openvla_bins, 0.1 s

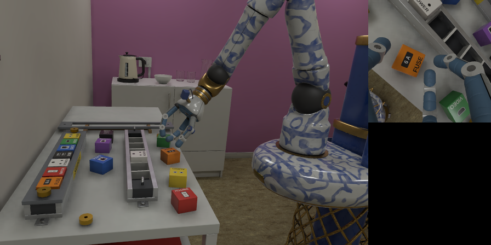R -48 41 869, -63 76 -16, -53 -27 81, 48, tips 0 -65 147, 13 8 147, -13 8 147. Base. Camera 1214, 6 -96 -28

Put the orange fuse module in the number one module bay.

128 129 129 128 128 128 86 128 128 128 128 128 128 128 128 128 128 128 128
